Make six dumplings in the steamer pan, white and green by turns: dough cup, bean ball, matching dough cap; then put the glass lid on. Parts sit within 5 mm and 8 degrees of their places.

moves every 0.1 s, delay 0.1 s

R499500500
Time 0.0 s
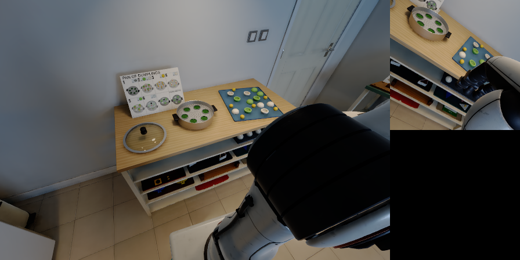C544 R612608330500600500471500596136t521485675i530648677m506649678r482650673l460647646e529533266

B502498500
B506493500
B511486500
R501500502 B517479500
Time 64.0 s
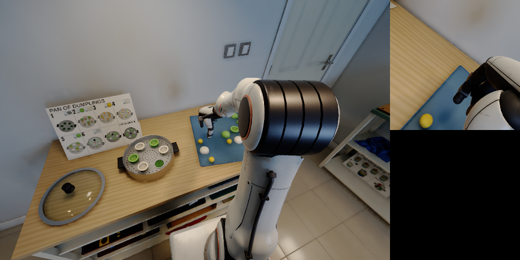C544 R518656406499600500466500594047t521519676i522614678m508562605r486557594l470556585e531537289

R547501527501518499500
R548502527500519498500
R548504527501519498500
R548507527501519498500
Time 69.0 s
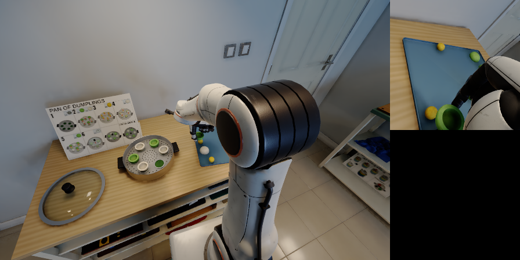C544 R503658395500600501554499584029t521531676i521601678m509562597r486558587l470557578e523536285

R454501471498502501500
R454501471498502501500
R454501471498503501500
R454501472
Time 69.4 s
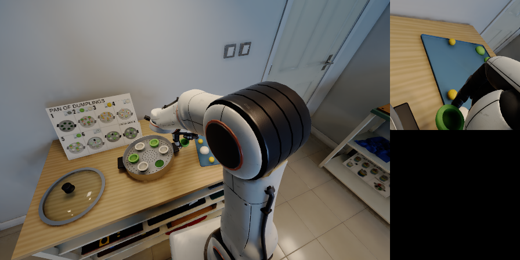C544 R484658383501600501558499582029t521531676i521601678m509562597r486558587l470557578e519536282

R454503472498502501500r500501499
R455503472499503501500
R458505473
R461506476499502501500
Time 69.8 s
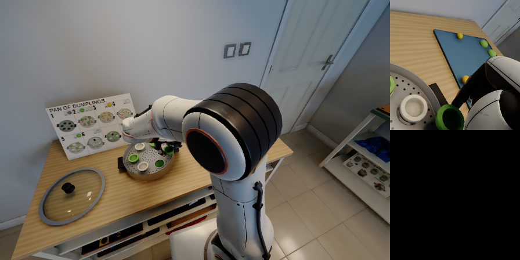C544 R464659371501600501561499579028t521531676i521601678m509562597r486558586l470557578e512537283

R472508482498502501500
R481508488498501501500
R492505495
hold
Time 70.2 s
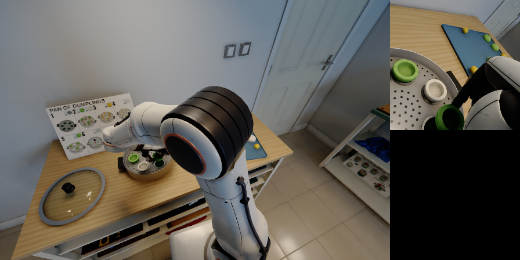C544 R453662364501600500563499578028t521531676i521601678m509562597r486558586l470557578e505539284

R501499499
R501499499
R501501499
R502510500
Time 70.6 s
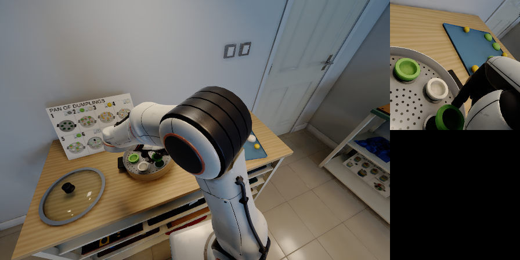C544 R453662364500600500563500578028t521531676i521601678m509562597r486558586l470557578e505539285

R502520500
R502522500
R501519500
R501512500
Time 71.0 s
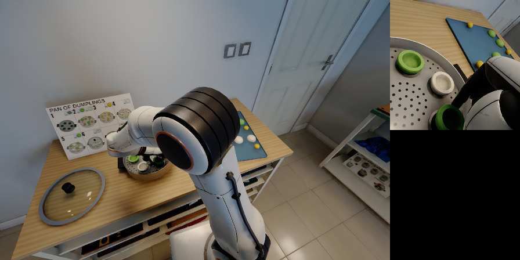C544 R453671364500600499563500578028t521531676i521601677m509562597r486558586l470557578e502541287

R501508499t499502500
hold
hold
Rt500502500
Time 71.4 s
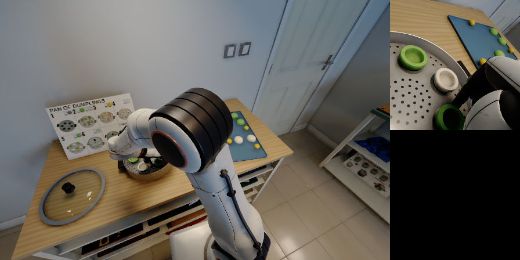C544 R453674364500600500563500578028t521531676i521600677m509562597r486558586l470557578e500542288

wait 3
R502500500
R503500501
hold
hold
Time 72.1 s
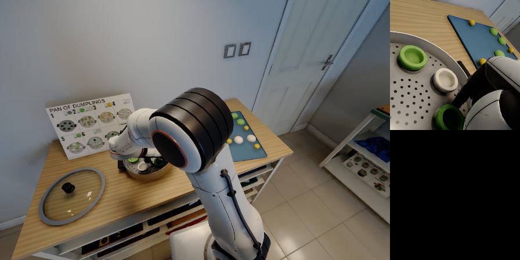C544 R453674364500600499563500578028t520531676i521600677m509562597r486558586l470557578e500542289

Rt501503500
hold
Rt500501500i500499500
Rt499500500i500499500
Rt500499500i500501500
Rt500498500i500502500
Rt500497500i500503500
Rt500497500i500503500
Rt500494500i500507500m500500503r500500503l500499502
Rm500500506r500498504
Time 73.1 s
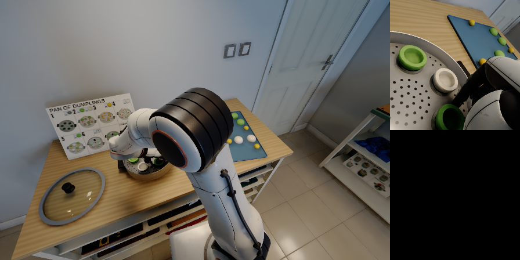C544 R453674364500600499563500578033t520528676i521604678m509562597r486558586l470557578e500542289

Rt501496500i500504500m500500506r500498504l500500502
Ri500502500m500500504r500500503l501500502
Rm500500502r500500503l501500502
Rr500500503l500500503
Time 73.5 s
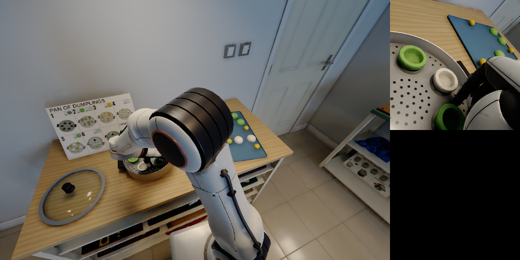C544 R453674364500600500563500578041t521523676i521610678m509562604r486557591l469556581e500542289

R501493499m500500501r500500502l500500502
R501483499l500500502
R507473500500501500500
R518465502500502500500
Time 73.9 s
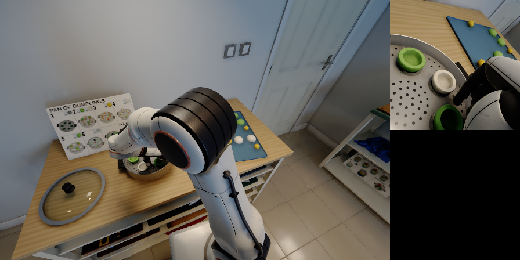C544 R453671364500600500563500578042t521523676i521610678m509561605r486557594l469556584e502541287

R531468504500505500500
R544477506500508500500
R552489507500510500500
R555494507500511500500
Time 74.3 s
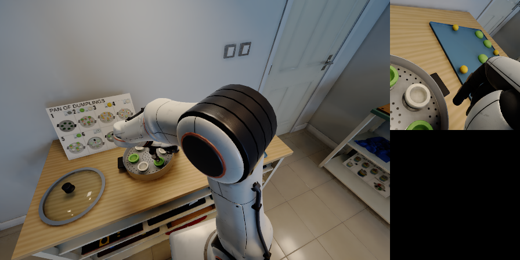C544 R465658366499600500568500573042t521523676i521610678m509561605r486557594l469556585e512537282

R555497507500511499500
R555499507500511498500
R555501507500511498500
R555503507501511499500
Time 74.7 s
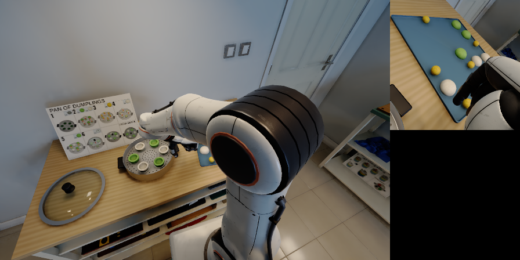C544 R489656369499600499579501562042t521523676i521610678m509561605r486557594l469556585e521535278

R555508507501511499500
R552513508501511498500
R548520507500511498500
R540528505500512498500
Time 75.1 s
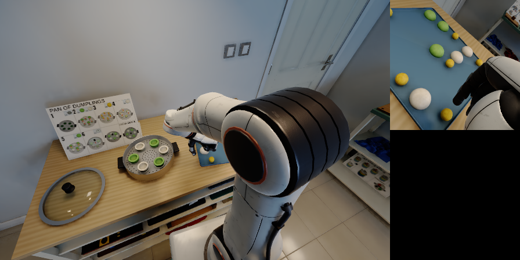C544 R511660373499600500588501548042t521523676i521610678m509561605r486557594l469556585e524534278

R527530503501510498500
R514527502501507498500
R505518500501505499500
R501508499
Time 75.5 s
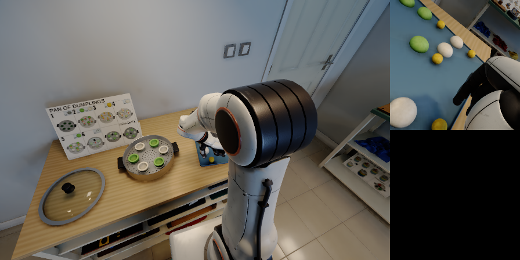C544 R524671375499600499593501536042t521523676i521610678m509561605r486557594l469556585e522536287

hold
hold
hold
hold
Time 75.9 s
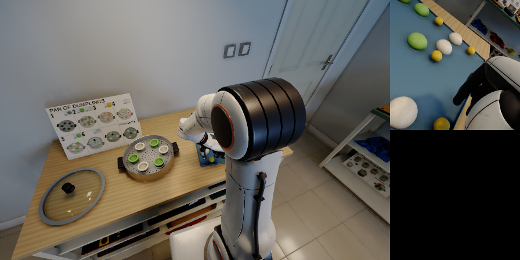C544 R524673375500600500594500534042t521523676i521610678m509561605r486557594l469556585e521537289

R500500500
hold
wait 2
R501510498t500506500i500496500
R501520498
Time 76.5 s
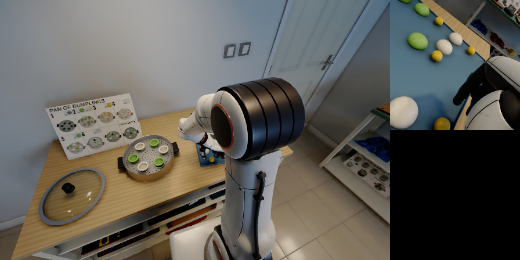C544 R524674375500600500594500534042t521523676i521610678m509561605r486557594l469556585e521537289

R501520498t500505500i500496500
R501512499t500504500i500496500
R501505499t500504500
Rt500504500i500497500
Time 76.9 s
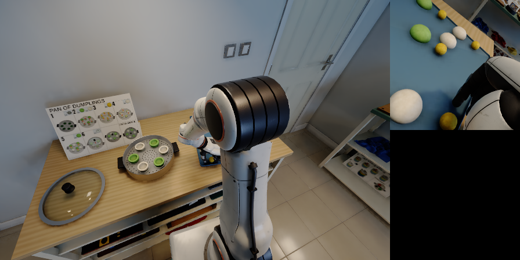C544 R524681374500600500594500534033t522529677i522605678m509561605r486557594l469556585e519539294

R500500500t500504500i500497500
Rt500504500i500496500
Rt500504500
Rt500504500i500497500
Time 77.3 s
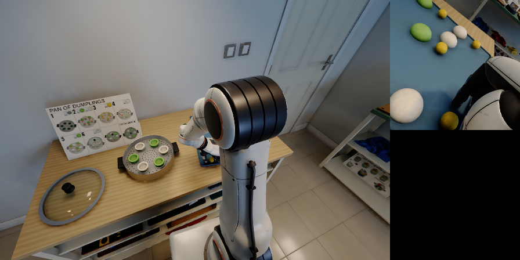C544 R524682374500600500594500533026t521534677i522602678m509561605r486557594l469556585e519539295

Rt500504500i500497500
Rt500504500i500497500
Rt500504500i499497500
Rt500504500i499497500
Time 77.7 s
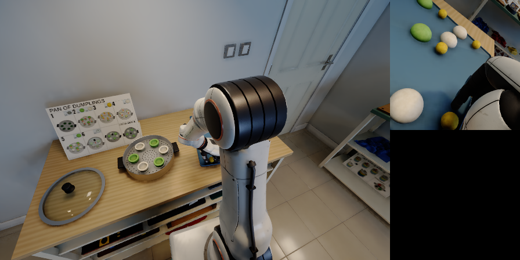C544 R524682374500600500594500534020t522539677i522599678m509561605r486557594l469556585e519539295

Rt500504500i500496500
Rt500504500i500496500
Rt500504500i500496500
Rt500504500i500496500
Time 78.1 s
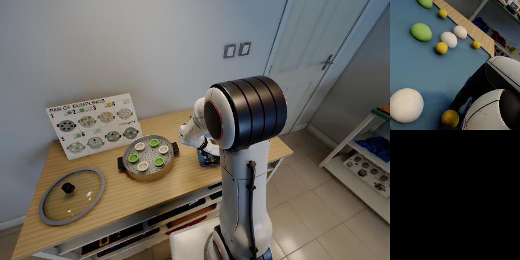C544 R524682374500600500594500534013t522544677i522595678m509561605r486557594l469556585e519539295

Rt500499500i500499500
R500498499t500502499i500497499m500500499r500500499l501500499
R500490499t500507498i500493498m500500496r500500496l501500496
R500479500500499500500m500500495
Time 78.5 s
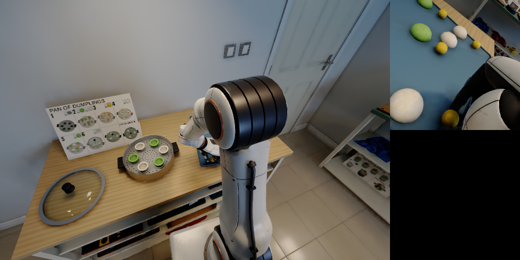C544 R524681374500600500594500534011t522545677i522593678m509561605r486557594l470556584e519539295

R495467501500495500500m500500495r500500496l501501496
R486460501500490500500i501494499m500500495r500500496l501501496
R474462503500487500500m500500496r500500496
R464469505500485500500t501507498m500500496r500501496l500501497
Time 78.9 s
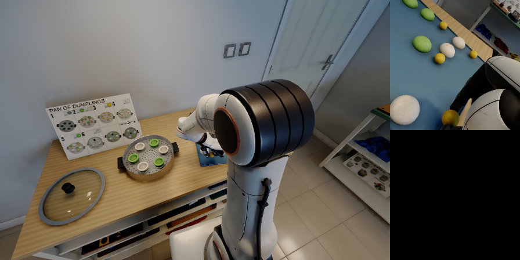C544 R521669375500600501591500541009t521546676i522592678m509562598r486557588l470557579e522536284

R456478507499484500500m500500496r500501496l500501497
R452485507499483500500m500500496r500501496l500501497
R451491507499483500500m500501496r499501497l500501497
R450495508500483501500
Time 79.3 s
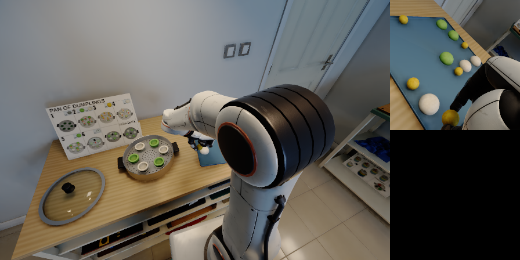C544 R503658377501600500579499561009t522547676i522592678m509562593r486558583l470558575e522535279

R450499508500484501500m500502498r499502498l500501498
R450501507500484501500
R449501508500483502500
R449502508500483502500m500500499r500502499
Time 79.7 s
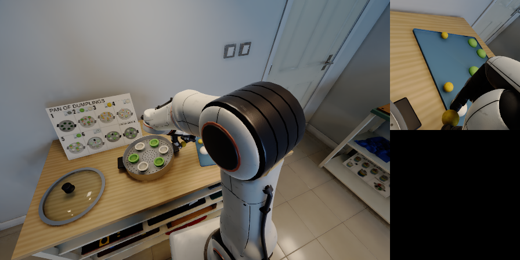C544 R482657381502600500562499578010t522547676i522592678m509564590r486559580l469560572e517536283

R454504507500484502500
R459506506500484502500
R470508504500486501500
R481510502500490501500
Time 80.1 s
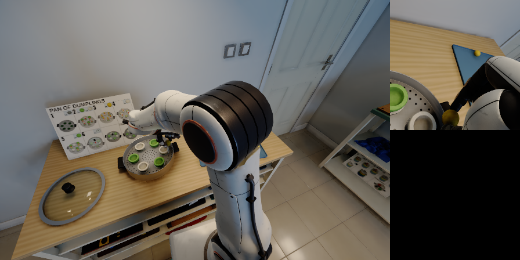C544 R461659384501600500542500591010t522547676i522592678m509564589r486561579l469560572e511538287

R491507501
hold
hold
hold
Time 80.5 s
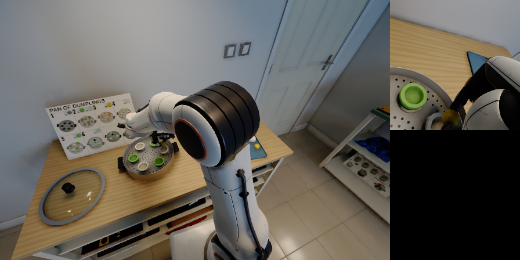C544 R456662385501600500533500594010t522547676i522592678m509564589r486561579l469560572e508539289

R501506497501500501500
R501513495
R501515495
R501512498
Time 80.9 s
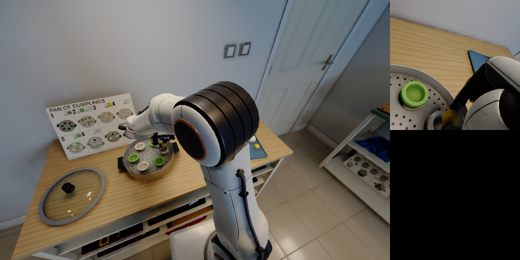C544 R456664384500600500534500594010t522547676i522592678m509564589r486561579l469560572e508539289

R501509499
R501505499
hold
hold
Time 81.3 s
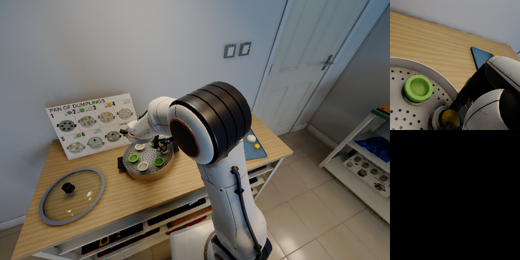C544 R456669383500600500534500594010t522547676i522592678m509564589r486561579l469560572e506540291

hold
hold
hold
R502499500
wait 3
Rt500503499i500497499
Rt500501500i500499500
Rt500499500i500501500
Rt500498500i500502500
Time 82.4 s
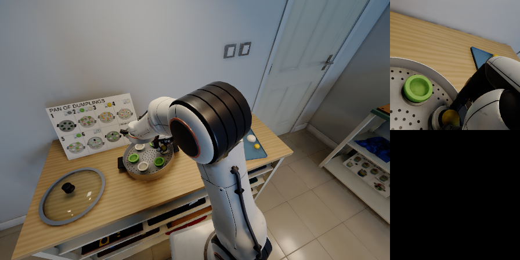C544 R456669383500600500534500594011t521546676i521593678m509564589r486561579l469560572e506540291

Rt500498500i500502500
Rt500497500i500503500
Rt500490500i500507500m500499506r500498505l501498505
Rt500490500i500505500m500499508l500498504
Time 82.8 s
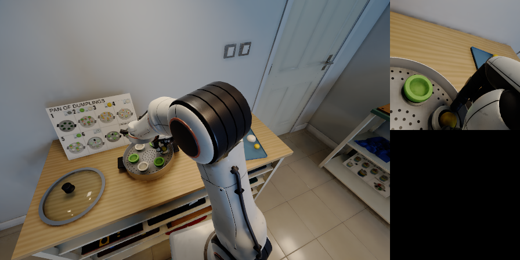C544 R456669383500600500534500594015t521544676i522596678m509564589r486561579l469560572e506540291

Ri500502500m500499508r500496506l501497508
Rt500497500m499500508r500498507l500499505
R502494499m499499507r500499506l500500504
R502484499m500499505r500501505l501500502
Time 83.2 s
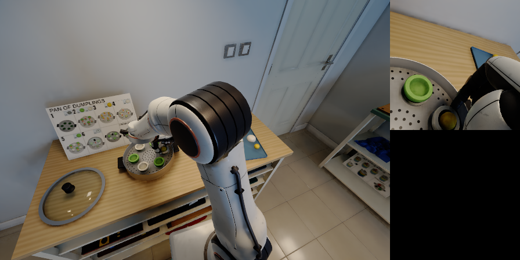C544 R456669383500600500534500594026t521534676i522601678m509562599r486557588l469556580e506540291

R510477503500499500500m500500503r500500503l501500502
R524475510m500501502r500500503l501500502
R537478516499498500500l500500502
R544485519499498500500m500500501l500499502
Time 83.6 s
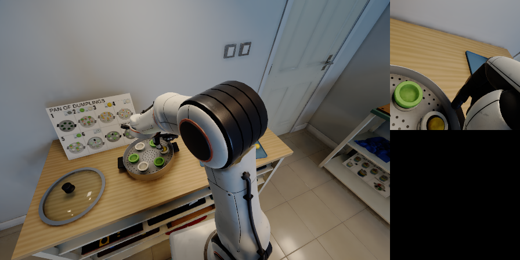C544 R461661385500600501533499595026t521533676i522601678m509562604r486557593l470556583e512538287

R547492521500498500500
R548496522500498500500
R548499522501498500500
R548502522501498499500
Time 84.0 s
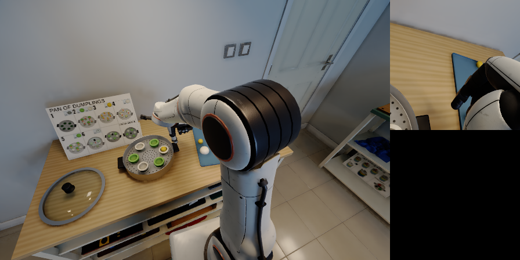C544 R479656394500600499529501596026t521533676i522601678m509561605r486557594l469555585e519536286

R547507521501498499500
R545513520501498499500
R539520517501498499500
R530527514501498500500
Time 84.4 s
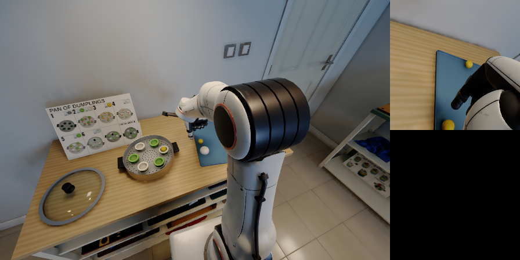C544 R499660404500600499525501597026t521533676i522601678m509561605r486557594l469555585e522537289

R520529509501498500500
R510525503
R503515500
R500506499
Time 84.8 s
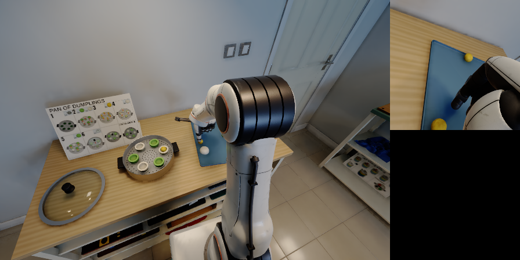C544 R509672408499600499522501597026t521533676i522601678m509561605r486557594l469555585e523540298

hold
hold
hold
R500510500t500504500i499495500
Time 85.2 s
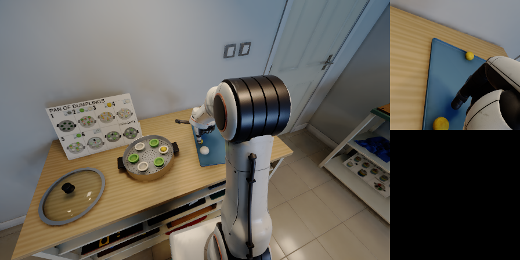C544 R509673408500600500523500597026t521533676i522601678m509561605r486557594l469555585e523540299

R500520500
R500521500t500504500i500495500
R500513499t500503500i500494500
R500506499t500503501i500494500
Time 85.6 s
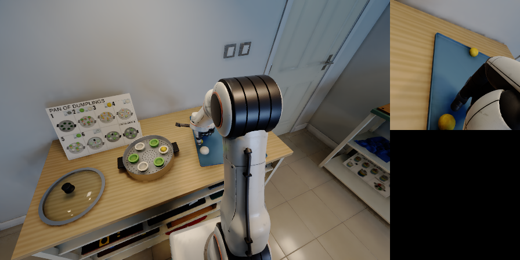C544 R509680408500600499523501597020t521537676i521596678m509561605r486557594l469555585e522542303

Rt500503501i500494500
Rt500504500i501494500
Rt500506500i501494500
Rt500504499i500496499r500500499l501500499
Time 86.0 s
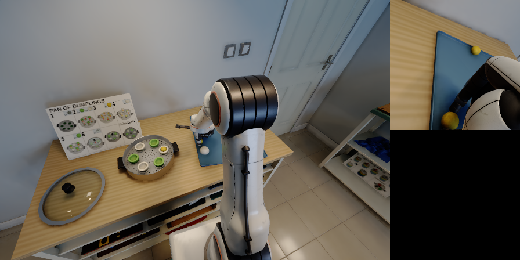C544 R508682408500600499523501597014t521540677i522590679m509561605r486557594l469555585e521543305

Rt501508498i501493498m500500496r500501496l501501497
Rt501509497i501492497r500500496l501501496
Rt501510498i501491498m500500495r500500496l501501496
Ri501491498m500500495r500500496l501501496
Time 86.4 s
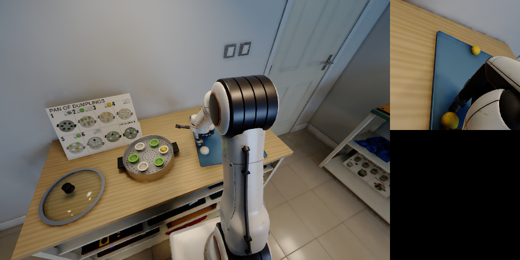C544 R508682408500600499523501597012t521542677i522588678m509562602r486557591l470556582e521543304

R501497499r500500496
R501489499m500500496r500501496l500501497
R499479499m500500496r500501496l500500497
R494467498500504500500m500500496r499501496l500501497
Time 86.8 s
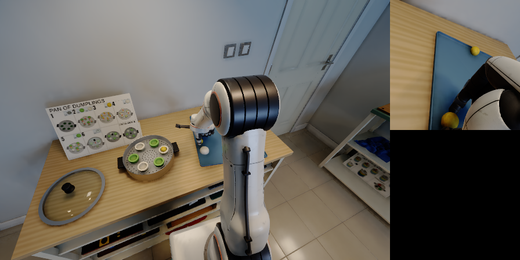C544 R509680408500600500523500597012t521542677i522588679m509562597r486557586l470558577e522542303

R486460496500508500500m500500496r499501496l500501497
R473461494499511500500m500501496l500501497
R463467493499513500500m500501497r500502498l500501498
R455478492499514499500
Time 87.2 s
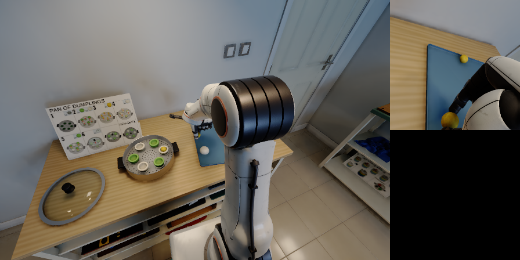C544 R502665408500600500533500594012t521542677i522588679m509563591r486558581l469559573e521539295

R451485492499514500500
R448491492499514500500m500501499r499502499
R449495492499514500500
R449499491499514500500
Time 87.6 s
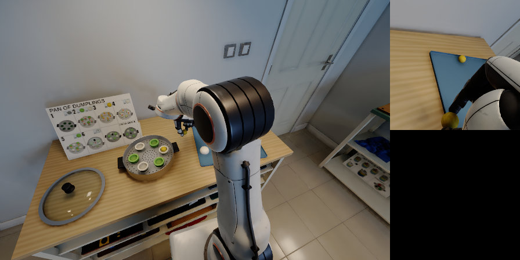C544 R482657404500600500552500585012t521542677i522588679m509564590r486560580l469560572e513540295

R448501491499514500500
R448502491499514500500
R450503492499513500500
R453504492500513501500
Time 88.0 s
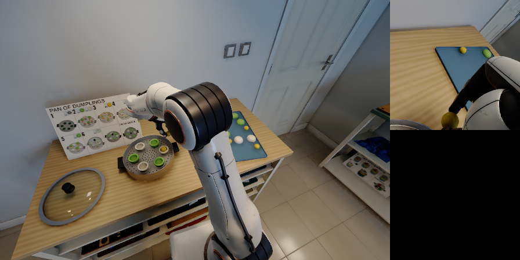C544 R460657401501600500570499572013t521542677i522588679m509564589r485561580l469560572e500547302

R458506493500513501500
R470508495500511501500
R481510497499508501500
R492506498
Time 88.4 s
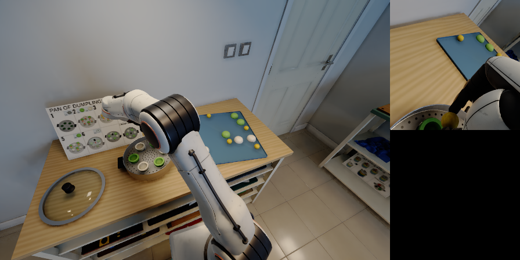C544 R443660398501600500582499557013t521542677i522588679m509564589r485561580l469560572e487556307

hold
hold
hold
R501507500
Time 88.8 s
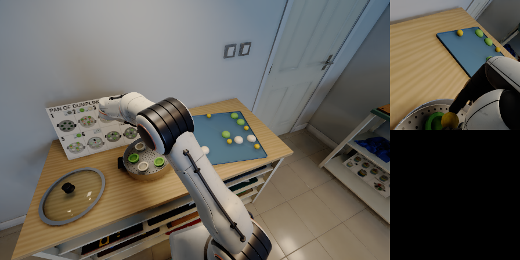C544 R440661397500600500584500555013t521542677i522588679m509564589r485561580l469560572e485559309

R502514500
R502515499
R502512499
R501508499
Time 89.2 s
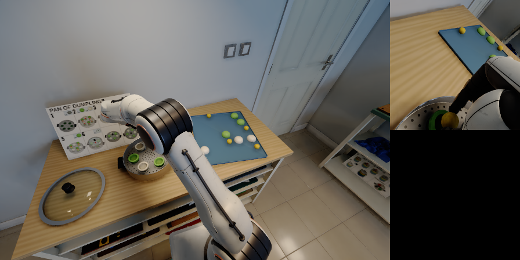C544 R440666397500600499584500555013t521542677i522588679m509564589r485561580l469560572e484560309

R501504500
R501501499
hold
R501499499
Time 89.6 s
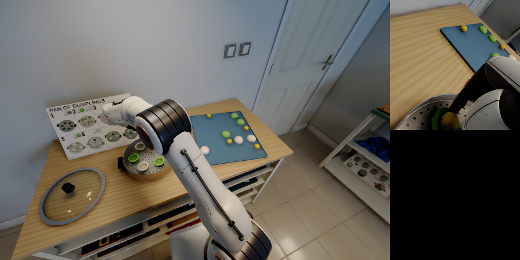C544 R440669397500600500584500555013t521542677i522588679m509564589r485561580l469560572e484561310

Rt502509498
Rt502507498i501493498
Rt500502499i500498499
Rt499500500i500501500
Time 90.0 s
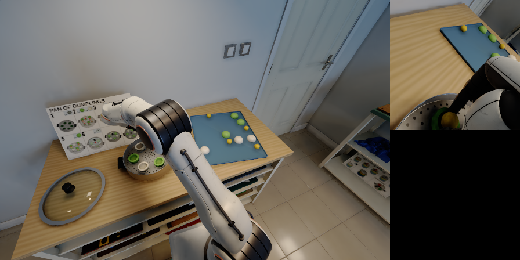C544 R440669397500600500584500555013t522542677i522588679m509564589r485561580l469560572e484561310

Rt500499500i500501500
Rt500498500i500502500
Rt500498500i500502500
Rt500495500i499507500m500499502r500499502l500499502
